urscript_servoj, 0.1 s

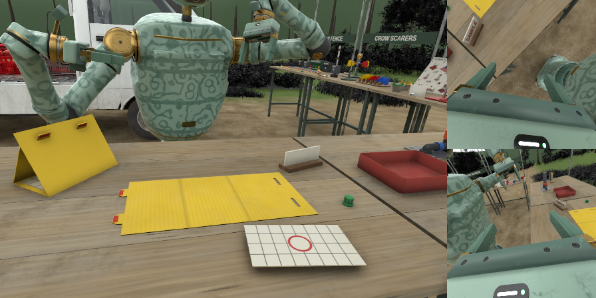R joints 31 37 30 119 -93 120 -74, 397 -275 243, 8 99 -14, 100 -9 -1, 110. L joints 108 51 -50 136 -113 119 -22, 390 148 249, 27 -34 -90, -92 -36 -14, 100. Torso joints 191. Base. Camera 1205 -355 294, -84 42 -36, 43 90 5
servoj([0.5450, 0.6529, 0.5298, 2.0773, -1.6192, 2.0944, -1.2999]) # right
rq_move(0) # right
servoj([1.8903, 0.8925, -0.8751, 2.3812, -1.9739, 2.0731, -0.3794]) # left
rq_move(23) # left
set_torso([0.191])
set_base([0.000, 0.000, 0.0000])

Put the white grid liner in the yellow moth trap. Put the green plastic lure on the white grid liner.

servoj([0.6771, 0.7123, 0.3249, 2.0113, -1.7312, 2.0275, -1.2665]) # right
servoj([1.8813, 0.8260, -0.9775, 2.2799, -2.1018, 2.0543, -0.3231]) # left
rq_move(39) # left
